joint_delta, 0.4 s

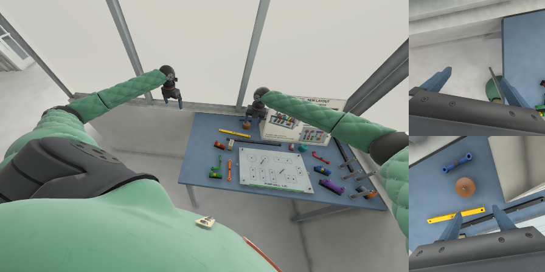R joints 76 15 -94 80 78 -80 53, 826 90 105, 0 0 -100, 22 -97 0, 68. L joints 19 68 -22 105 70 -94 22, 659 590 169, 0 0 -100, 0 -100 0, 110. Torso joints 800. Base. Camera 130 45 752, 54 31 -78, 50 -86 0

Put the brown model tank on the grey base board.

R498446500398510514436500 L500501501502500500501500 B500500500
